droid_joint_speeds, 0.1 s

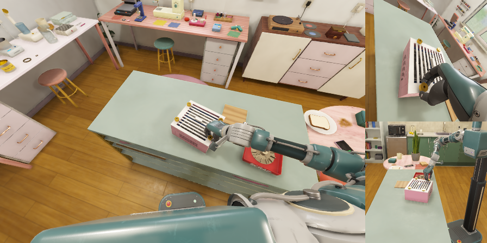R joints 22 70 -59 129 26 -48 47, 392 -174 133, 0 1 -100, 92 40 0, 19, tips 15 27 124, 24 61 125, 6 61 125, -10 43 56, -22 42 51. Torso joints 831. Base. Head -5 58. Camera 121 -11 738, 53 -4 -85, -9 -100 0

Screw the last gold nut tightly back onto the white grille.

[-0.30, -0.72, 0.27, 0.16, -0.82, -1.81, 1.59, 0.96, 0.000, 0.000, 0.000, 0.000, 0.000, 0.000, 0.000, 0.000, 0.000, 0.000, 0.000, 0.000, 0.000, 0.000, 0.000, 0.000, 0.000, 0.000, 0.00, 0.00, 0.00]
